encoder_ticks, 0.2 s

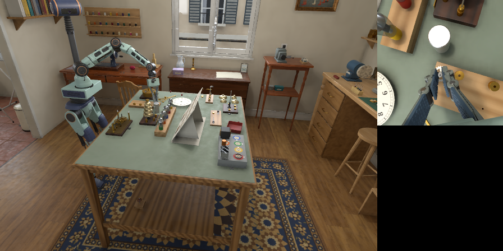R joints -43 59 -48 82 32 48 51, 637 70 82, 16 -25 -96, -84 -54 0, 11. Torso joints 421. Base. Camera 1183 -1716 890, -12 86 -50, 99 15 2
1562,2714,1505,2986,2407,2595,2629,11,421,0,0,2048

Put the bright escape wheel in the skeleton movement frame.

1560,2707,1500,2986,2402,2603,2631,0,421,0,0,2048
